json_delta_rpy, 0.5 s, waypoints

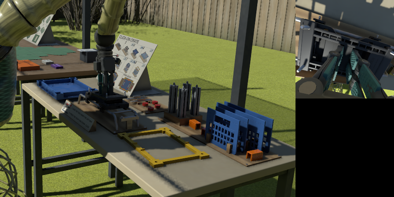R 569 -11 110, 1 -10 -99, 5 -99 10, 17. Base. Camera -112 -1554 562, 48 83 -27, 87 -49 5

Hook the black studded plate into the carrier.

{"arm": {"position": {"x": 0.1, "y": 1.7, "z": -0.4}, "rotation": {"roll": 0.5, "pitch": -0.1, "yaw": 0.0}, "grip": 0.00}, "base": {"forward": 0.2, "left": 0.0, "turn_left": 0.0}}
